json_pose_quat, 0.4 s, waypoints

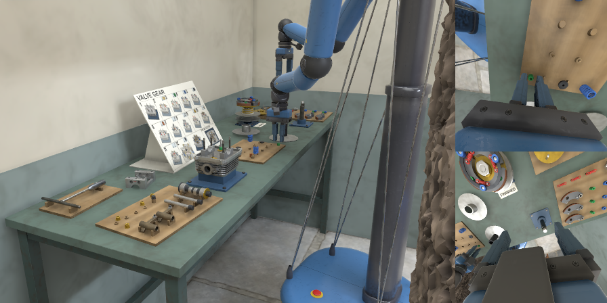R 562 -394 264, 0 0 -100, 0 -100 0, 94. L 366 -12 40, 0 0 -100, 98 20 0, 19. Base. Camera -434 1403 484, 57 -76 -30, -80 -60 0
{"right": {"position": [0.562, -0.394, 0.264], "rotation": [0.000, 1.000, 0.000, 0.000], "gripper": 0.094}, "left": {"position": [0.366, -0.012, 0.040], "rotation": [0.002, -0.633, -0.774, 0.000], "gripper": 0.019}, "base": [0.000, 0.000, 0.000]}

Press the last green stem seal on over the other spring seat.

{"right": {"position": [0.562, -0.393, 0.265]}, "left": {"position": [0.366, -0.012, 0.038], "rotation": [-0.002, -0.634, -0.774, -0.002]}}
